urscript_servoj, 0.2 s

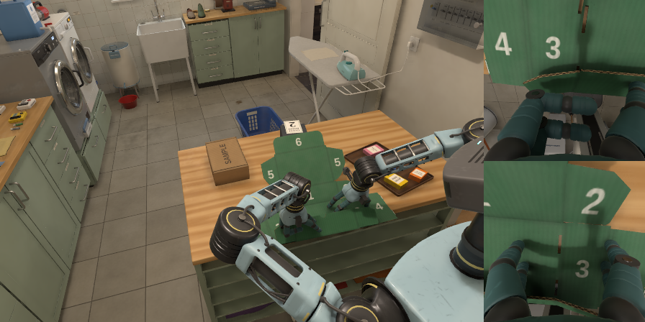R joints 110 36 -121 109 -96 63 -10, 490 -138 909, 25 -3 -97, -13 -99 -1, 112, tips 19 -66 131, 19 66 131, -19 66 131, -19 -66 131. L joints 109 32 -117 102 -78 72 -35, 459 122 926, 1 3 -100, -15 -99 -4, 53, tips 23 90 116, 19 21 85, -19 21 85, -19 91 116. Torso joints 682. Base. Camera -93 470 1756, 74 -27 -62, -40 -91 -8
servoj([1.9138, 0.6309, -2.1199, 1.8947, -1.6719, 1.1035, -0.1759]) # right
rq_move(0) # right
set_thumb([0.019, -0.066, 0.131]) # right
set_index([0.019, 0.066, 0.131]) # right
set_middle([-0.019, 0.066, 0.131]) # right
set_ring([-0.019, -0.066, 0.131]) # right
servoj([1.9060, 0.5628, -2.0457, 1.7818, -1.3677, 1.2638, -0.6030]) # left
rq_move(135) # left
set_thumb([0.023, 0.090, 0.116]) # left
set_index([0.019, 0.021, 0.085]) # left
set_middle([-0.019, 0.021, 0.085]) # left
set_ring([-0.019, 0.091, 0.116]) # left
set_torso([0.682])
set_base([0.000, 0.000, 0.0000])

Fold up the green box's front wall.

servoj([1.8972, 0.6211, -2.1307, 1.8899, -1.6922, 1.0871, -0.1715]) # right
set_thumb([0.018, -0.065, 0.131]) # right
set_middle([-0.019, 0.039, 0.137]) # right
set_ring([-0.019, -0.047, 0.137]) # right
servoj([1.8997, 0.5339, -2.0526, 1.7507, -1.3647, 1.2791, -0.5769]) # left
rq_move(141) # left
set_thumb([0.024, 0.088, 0.117]) # left
set_index([0.019, 0.022, 0.085]) # left
set_middle([-0.019, 0.022, 0.085]) # left
set_ring([-0.019, 0.092, 0.115]) # left
set_torso([0.681])
set_base([0.000, 0.000, 0.0003])
